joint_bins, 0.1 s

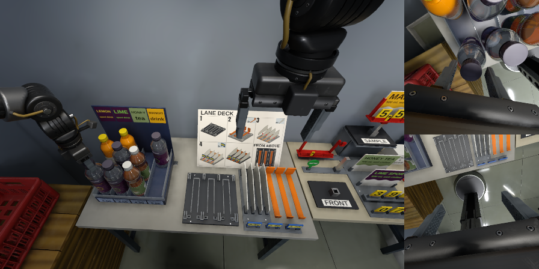R joints 151 17 -116 125 -49 44 -159, 370 -113 537, 0 0 -100, 0 -100 0, 110. L joints 98 54 -123 95 -63 3 91, 500 448 201, 0 0 -100, -63 -78 0, 55. Torso joints 930. Camera 130 5 781, 68 3 -73, 5 -100 0

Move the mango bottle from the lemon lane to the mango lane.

128 128 128 128 128 128 128 255 132 129 130 130 123 130 133 126 128
